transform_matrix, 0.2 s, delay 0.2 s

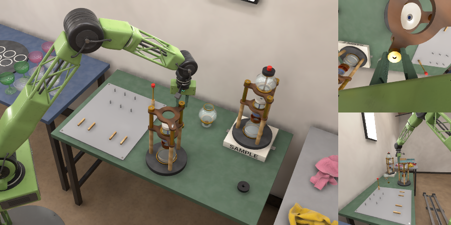R 880 -22 317, 0 0 -100, -91 42 0, 29. Base. Camera 293 -1223 1556, 29 66 -69, 93 -37 4
matrix: -0.421 -0.907 0.003 0.880 -0.907 0.421 0.004 -0.022 -0.005 -0.001 -1.000 0.317; gripper: 0.029
base: 0.000 0.000 0.000

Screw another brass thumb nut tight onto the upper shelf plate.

matrix: -0.891 -0.454 0.004 0.880 -0.454 0.891 0.002 -0.022 -0.004 0.000 -1.000 0.319; gripper: 0.021
